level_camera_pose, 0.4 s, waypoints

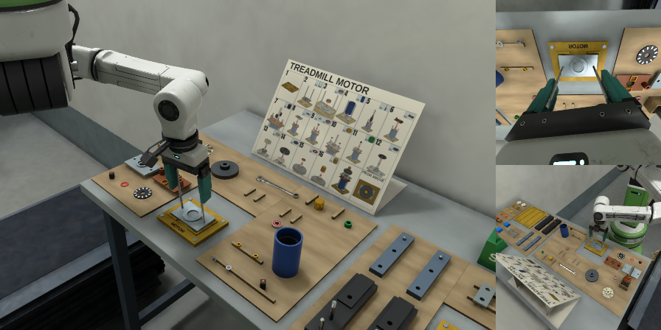R -114 589 793, 6 100 6, -84 2 54, 82. Base. Camera 686, 2 55 84, 100 -3 0
R471647448506600506416502554082 B500500500

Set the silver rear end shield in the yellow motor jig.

R472648448502600502416501555072
